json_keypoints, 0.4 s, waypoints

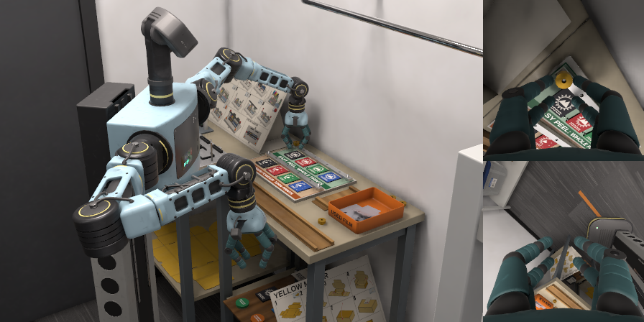R 364 -298 191, 17 0 -98, -98 0 -17, 30, tips 19 -23 131, 19 23 131, -19 23 131, -19 -23 131. L 298 686 30, 0 0 -100, 100 6 0, 27, tips 18 21 131, 19 -22 131, -19 -21 131, -19 21 131. Base. Camera 636 -1456 1018, -22 87 -44, 97 24 -2
{"right": {"points": [343.5, -297.7, 309.3, 389.1, -297.8, 195.5, 339.7, -298.0, 186.8], "thumb": [18.7, -23.1, 131.2], "index": [18.6, 23.2, 130.9], "middle": [-18.6, 22.9, 131.3], "ring": [-18.6, -22.9, 131.3]}, "left": {"points": [298.3, 685.8, 149.9, 321.5, 687.3, 29.9, 274.9, 684.3, 29.9], "thumb": [18.4, 21.1, 130.8], "index": [18.6, -21.9, 130.9], "middle": [-18.6, -21.1, 131.2], "ring": [-18.6, 20.9, 131.1]}, "base": [0.0, 0.0, 0.000]}

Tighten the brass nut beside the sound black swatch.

{"right": {"points": [343.4, -297.8, 309.4, 389.0, -297.6, 195.6, 339.4, -297.7, 186.9], "thumb": [18.7, -23.0, 131.1], "index": [18.6, 23.9, 131.5], "middle": [-18.6, 22.9, 131.2], "ring": [-18.6, -23.5, 130.6]}, "left": {"points": [314.0, 694.9, 150.0, 325.1, 715.4, 29.9, 302.2, 674.6, 30.0], "index": [18.6, -21.3, 130.8], "middle": [-18.6, -21.4, 131.3], "ring": [-18.6, 20.4, 130.7]}}
